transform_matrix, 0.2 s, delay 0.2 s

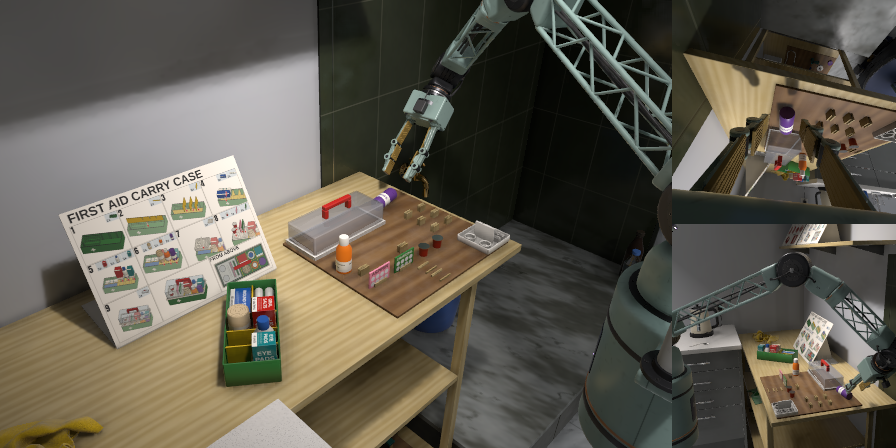R 874 -182 92, -7 68 -73, -100 -10 0, 64. Camera -123 1015 847, 62 -58 -52, -69 -73 0
matrix: 0.075 -0.995 -0.066 0.874 -0.728 -0.100 0.679 -0.182 -0.682 -0.003 -0.732 0.092; gripper: 0.064

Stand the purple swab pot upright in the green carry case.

matrix: 0.126 -0.984 -0.124 0.872 -0.698 -0.177 0.693 -0.180 -0.704 -0.001 -0.710 0.073
